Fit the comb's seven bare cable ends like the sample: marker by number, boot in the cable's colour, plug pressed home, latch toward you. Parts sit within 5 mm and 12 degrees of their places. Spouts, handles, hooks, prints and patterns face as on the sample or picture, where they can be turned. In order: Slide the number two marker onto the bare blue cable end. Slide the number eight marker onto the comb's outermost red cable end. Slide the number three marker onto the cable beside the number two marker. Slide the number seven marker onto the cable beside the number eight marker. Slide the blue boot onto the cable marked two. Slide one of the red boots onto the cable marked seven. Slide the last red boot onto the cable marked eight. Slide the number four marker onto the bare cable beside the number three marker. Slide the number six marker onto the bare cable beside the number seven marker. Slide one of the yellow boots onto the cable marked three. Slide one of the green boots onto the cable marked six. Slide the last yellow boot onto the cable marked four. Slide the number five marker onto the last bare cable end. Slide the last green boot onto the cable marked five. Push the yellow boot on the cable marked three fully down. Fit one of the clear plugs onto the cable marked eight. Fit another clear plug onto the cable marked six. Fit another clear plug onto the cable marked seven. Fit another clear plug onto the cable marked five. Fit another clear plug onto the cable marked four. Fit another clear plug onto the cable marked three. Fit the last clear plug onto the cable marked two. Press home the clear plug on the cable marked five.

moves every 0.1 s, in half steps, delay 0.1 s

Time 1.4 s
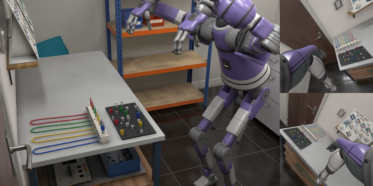C527 R499618660500600500418500443096t515488623i521606624m504606625r487607622e511605740 L543608561500600500582500557096t515512623i521394624m504394625r487393622e625599558

hold
R500496500 L500496500
R500484500e493500492 L502484501e487504497
R502470501e490494487 L502470501e480500496
R502460501499500502500e492482488 L500458500499500502500e482486501
R502450501e496472486 L502448501e482474503
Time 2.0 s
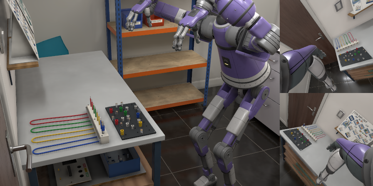C527 R499614660500600500418500443096t515488623i521606624m504606625r487607622e510604739 L544604561500600500582500557096t515512623i521394624m504394625r487393622e623599557

R502442501e497464485 L502442501e482468506
R500446500e500460490 L502446501e487466507
R500452500e502460494 L502452501e492464507
R503452500e504460495 L502452501499500502500e495464506
R502456501499500502500e506460499 L500456500e497464507
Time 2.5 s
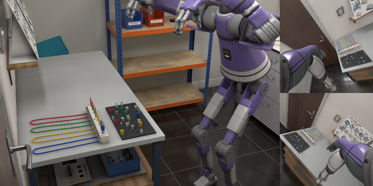C527 R499598660499600499418499443096t515488623i521606624m504606625r487607622e510594736 L544588562499600500582501557096t515512623i521394624m504394625r487393622e619590559

R502454501e509456502 L500454500e497460510
R502460501e507460501 L502460501e500464510
R500466500e508466499 L502466501e500470510
R500462500e510462500 L500460500e500464513
R500460500e514458501 L498458499e500462516
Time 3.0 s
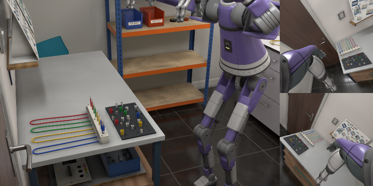C527 R500587660499600499418498443096t515488623i521606624m504606625r487607622e512584736 L544576562499600499582502557096t515512623i521394624m504394625r487393622e618581561

R498464499e516458503 L498464499e499466517
R497476497501500498500e516466503 L497478497501500498500e501476518
R495490496e513478500 L495492496e497488516
R495504496501500498500e504496498 L493506497501500498500e492504509
R497510497 L494514498e489512501
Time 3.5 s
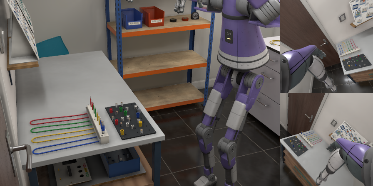C527 R499580660499600499418499443096t515488623i521606624m504606625r487607622e516574736 L544570561499600500582501557096t515512623i521394624m504394625r487393622e618573566

hold
hold
R503496503500500500500
L502496501500500500500
B504503498
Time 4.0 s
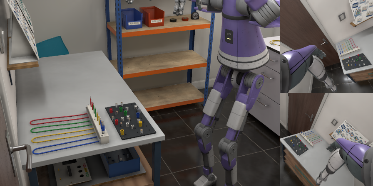C527 R499581660500600500418500443096t515488623i521606624m504606625r487607622e516575736 L543571561500600500582500557096t515512623i521394624m504394625r487393622e617574566

B510507496
R498498496 B517512493
B523517490
B529521487
B534525485
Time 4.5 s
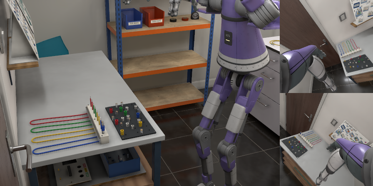C527 R495581653500600500417500445096t515488623i521606624m504606625r487607622e514575730 L537571554500600500583500555096t515512623i521394624m504394625r487393622e612574558

B540528483
B544531481
B546532480
B550535479
B551536479
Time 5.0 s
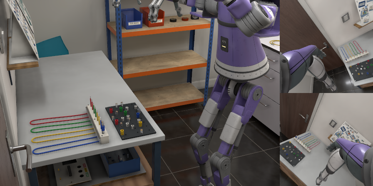C527 R485581638500600500413500450096t515488623i521606624m504606625r487607622e508575712 L521571536500600500587500550096t515512623i521394624m504394625r487393622e594574534

B551536478
B550535478
B550535478
B547533480
B545532481
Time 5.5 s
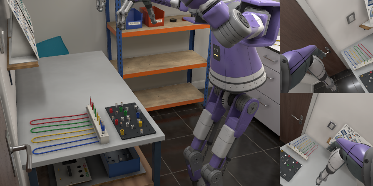C527 R468581616500600500409500458096t515488623i521606624m504606625r487607622e499575690 L494571511500600500591500542096t515512623i521394624m504394625r487393622e570574506

B541529482
B537526484
B532523486
B526518489
B519514492
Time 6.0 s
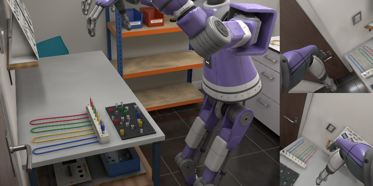C527 R455581601500600500407500464096t515488623i521606624m504606625r487607622e490575673 L475571495500600501593500536096t515512623i521394624m504394625r487393622e549574485

B513510494
B506505497
L503498503
hold
hold
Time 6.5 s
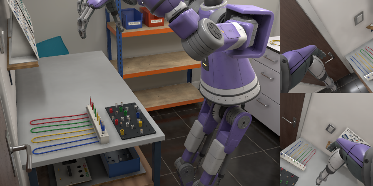C527 R452581598500600500406500465096t515488623i521606624m504606625r487607622e488575668 L470571492500600501594500535096t515512623i521394624m504394625r487393622e543574479

hold
hold
hold
hold
hold
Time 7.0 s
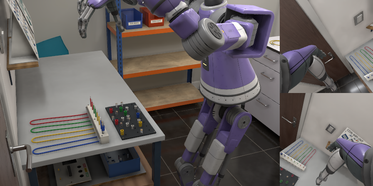C527 R452581599500600500406500465096t515488623i521606624m504606625r487607622e488575669 L471571492500600500594500535096t515512623i521394624m504394625r487393622e543574479

L500500500
Ri501500500r500489501
Ri502500500m501500500r500458494
Rm502500500r502436467
Ri502500500m502500500r503448447
Rr502477457
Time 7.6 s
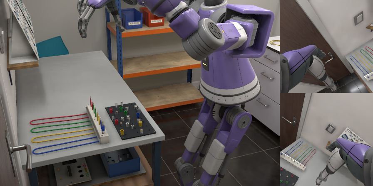C527 R452581599500600500406500465096t515488623i523605624m505606625r488564614e488575668 L471571492500600500594500535096t515512623i521394624m504394625r487393622e543574479

Rr501496478
Rr500499493
Rr500500495
R501502498r500501496
R504506495498498496500
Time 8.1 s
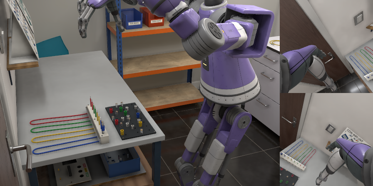C527 R452581599500600500406500465096t515488623i524605624m506606625r490539568e488575668 L471571492500600500594500535096t515512623i521394624m504394625r487393622e543574479

R506516489496496492500
R509526482494494488500
R517534475491490482500e499514502
R525542469489488476500e499514502
R532548464487488469500e497518500
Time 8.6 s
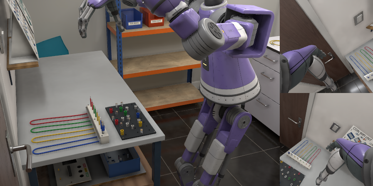C527 R454585596508600497408506462096t515488623i524605624m506606625r490540566e487577668 L471571492500600500594500535096t515512623i521394624m504394625r487393622e543574479

R540554457483488463500e497522497
R548556454480488458500e499528502
R557554451478490451500e499532502
R563552451476494444500e499536502
R570544448471496438500e502538504
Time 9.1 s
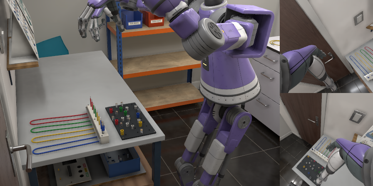C527 R467599584541590485419529449096t515488623i524605624m506606625r490540566e486584668 L471571492500600500594500535096t515512623i521394624m504394625r487393622e543574479

R569532450470500432500e505542504
R567524449469506424500e505546504
R559512450470514416500e506546505
R542504454474520412500e509550508
R523496459475526407500e513548506
